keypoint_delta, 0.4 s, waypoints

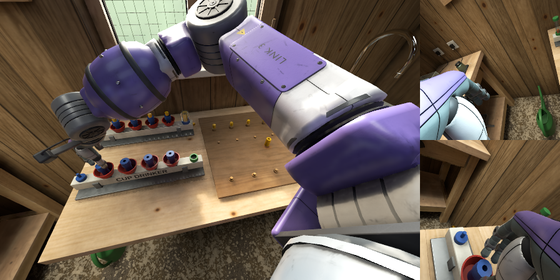R -334 358 274, 0 100 0, -84 0 54, 25, tips 12 26 124, 25 66 125, 6 67 126, -11 43 56. L -476 133 -107, 0 100 0, 69 0 -72, 96, tips 15 12 123, 21 -106 124, 4 -106 125, -13 -107 122. Base. Head -44 44. Camera 474, 0 70 72, 100 0 0

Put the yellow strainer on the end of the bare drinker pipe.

R552464514510500496489499509t503494500i499508500m501505499r500498509 L501500501499501499499500499 B500500500 E503499
